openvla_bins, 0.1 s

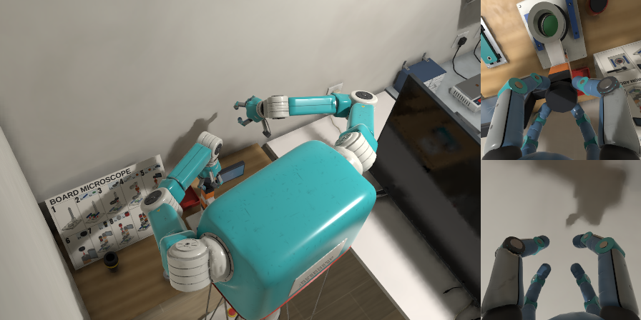R 12 -174 1711, -51 -3 86, -78 -42 -47, 44, tips 0 -29 123, 29 0 123, 0 29 123, -29 0 123. L -115 79 1716, -6 60 79, -51 67 -55, 41, tips 0 28 123, 27 0 123, 0 -27 123, -27 0 123. Base. Camera 2414, 8 -61 -79

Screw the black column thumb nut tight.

128 128 128 128 128 128 88 128 128 128 128 128 128 128 128 128 128 128 128 128 128 128 128 127 126 90 128 128 128 129 128 128 128 128 128 127 128 128 128 128 128
